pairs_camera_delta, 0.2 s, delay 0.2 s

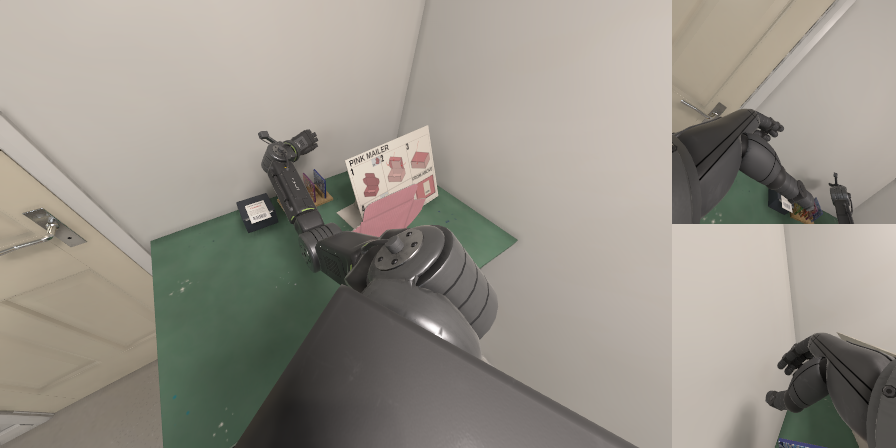R -117 -294 783, -13 -29 95, 83 -55 -5, 32, tips 13 17 105, 18 62 106, 3 61 105, -10 62 102, -23 64 92. L -486 49 269, 65 -54 53, 76 52 -40, 81, tips 13 10 103, 18 -89 104, 3 -89 105, -11 -90 102, -24 -88 86. Base. Head -58 47. Camera 649, 0 -68 -74

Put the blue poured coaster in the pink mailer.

R: position x=+30 y=+43 z=+91 rotation rx=-18.6 ry=-7.4 rz=+1.1 grip=+1 thumb thumb_x=+0 thumb_y=+0 thumb_z=+0 index index_x=+0 index_y=+0 index_z=+0 middle middle_x=+0 middle_y=+0 middle_z=+0 ring ring_x=+0 ring_y=+0 ring_z=+0 little little_x=+0 little_y=-1 little_z=+0 | L: position x=+0 y=+0 z=+0 rotation rx=+0.1 ry=+0.0 rz=+0.0 | base forward=+0 left=+0 turn_left=+0.0
